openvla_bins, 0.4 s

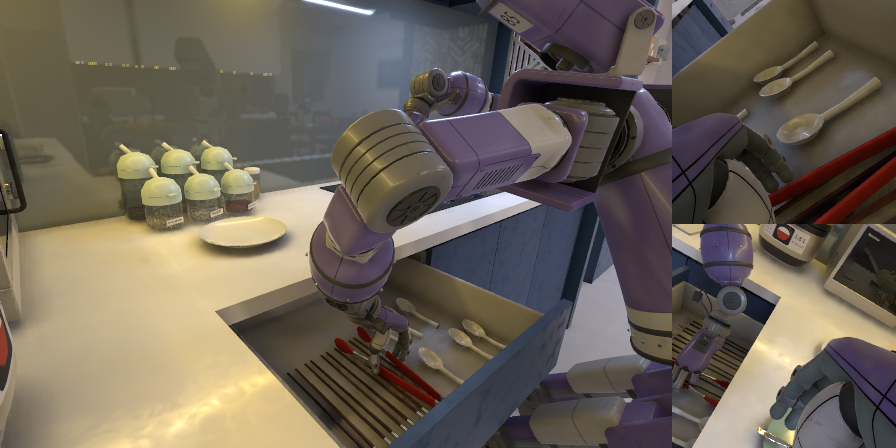R 161 -129 869, 5 97 25, -80 19 -57, 25, tips 15 27 125, 23 67 126, 6 67 126, -10 40 66. L 103 270 719, -2 95 32, -77 19 -61, 53, tips 15 -13 124, 24 -81 126, 6 -81 125, -10 -40 67. Camera 514, 2 -94 -33

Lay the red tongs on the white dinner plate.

128 128 128 128 128 128 67 128 128 128 128 128 128 128 128 128 128 128 128 128 128 128 128 128 128 120 128 130 128 128 133 128 128 132 128 128 128 128
